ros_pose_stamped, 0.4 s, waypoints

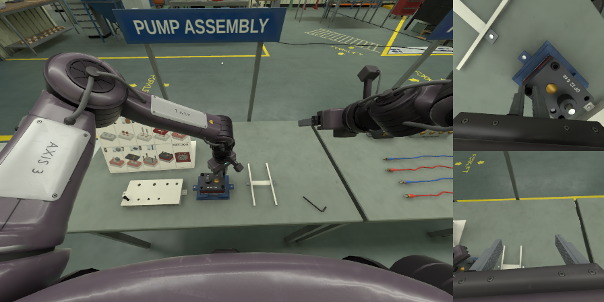R 477 -298 367, 70 6 -71, 8 -100 0, 92. L 474 -1 83, 0 0 -100, -60 80 0, 12. Base. Camera 132 -6 673, 62 -2 -78, -4 -100 0
right_pose: {position: {x: 0.4770, y: -0.2983, z: 0.3666}, orientation: {x: -0.923, y: -0.035, z: -0.382, w: 0.016}}
right_gripper: {position: 0.0918}
left_pose: {position: {x: 0.4737, y: -0.0011, z: 0.0828}, orientation: {x: -0.319, y: 0.948, z: -0.001, w: 0.001}}
left_gripper: {position: 0.0121}
base: {forward: 0.0000, left: 0.0000, turn_left: 0.000}

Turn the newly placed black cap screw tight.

right_pose: {position: {x: 0.4767, y: -0.2979, z: 0.3667}, orientation: {x: -0.923, y: -0.035, z: -0.382, w: 0.016}}
left_pose: {position: {x: 0.4749, y: -0.0001, z: 0.0851}, orientation: {x: -0.298, y: 0.955, z: 0.000, w: 0.001}}
left_gripper: {position: 0.0271}
